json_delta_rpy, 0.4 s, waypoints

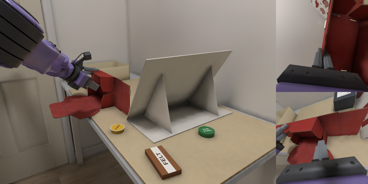R 438 -98 893, 71 37 -60, 28 -93 -23, 0. L 508 84 919, 91 -37 -16, -17 0 -99, 7. Base. Camera 220 -837 1112, 48 82 -31, 86 -51 -2

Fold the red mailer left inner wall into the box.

{"right": {"position": {"x": 66.7, "y": -74.9, "z": 46.3}, "rotation": {"roll": -4.6, "pitch": 10.9, "yaw": -4.7}}, "left": {"position": {"x": 0.1, "y": 0.2, "z": -3.4}, "rotation": {"roll": 0.2, "pitch": 0.3, "yaw": 0.1}, "grip": 0.00}, "base": {"forward": -0.1, "left": 0.0, "turn_left": 0.0}}
